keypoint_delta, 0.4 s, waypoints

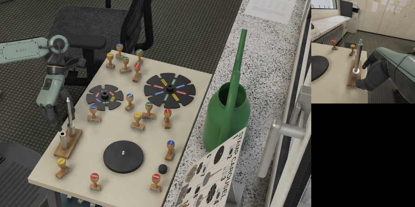R -259 1237 1160, 34 91 -22, -55 0 -84, 27, tips 20 24 149, 19 88 150, 8 52 90, -13 48 79. Camera 2032, 3 70 71, 100 -4 0

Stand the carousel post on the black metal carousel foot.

R518507488488500482512500518t500517500i502488500m500500501r500500500
